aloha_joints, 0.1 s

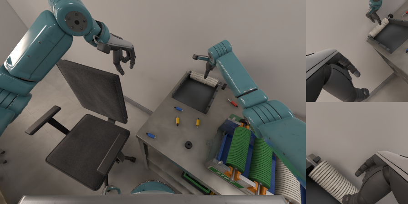R joints 62 20 -32 64 6 -79 50, 690 -314 936, 8 -5 -100, 83 -55 10, 33, tips 15 14 124, 15 80 126, 6 44 74. L joints 77 31 -49 105 63 -89 23, 525 100 1083, 0 0 -100, -80 60 0, 19, tips 15 -23 124, 15 -70 126, 6 -43 75. Torso joints 309. Base. Head 0 52. Camera 144 0 1358, 62 0 -78, 0 -100 0
[1.345, 0.544, -0.861, 1.840, 1.097, -1.552, 0.408, 0.20, 0.015, -0.023, 0.124, 0.015, -0.070, 0.126, 0.006, -0.043, 0.075, 1.079, 0.347, -0.563, 1.122, 0.109, -1.384, 0.871, 0.35, 0.015, 0.014, 0.124, 0.015, 0.080, 0.126, 0.006, 0.044, 0.074, 0.309, 0.000, 0.000, 0.000, -0.001, 0.901]

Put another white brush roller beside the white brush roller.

[1.345, 0.545, -0.860, 1.840, 1.098, -1.552, 0.408, 0.20, 0.015, -0.022, 0.124, 0.015, -0.070, 0.126, 0.006, -0.043, 0.075, 1.095, 0.326, -0.572, 1.079, 0.078, -1.373, 0.898, 0.34, 0.015, 0.014, 0.124, 0.015, 0.079, 0.125, 0.006, 0.044, 0.074, 0.309, 0.000, 0.000, 0.000, -0.002, 0.901]
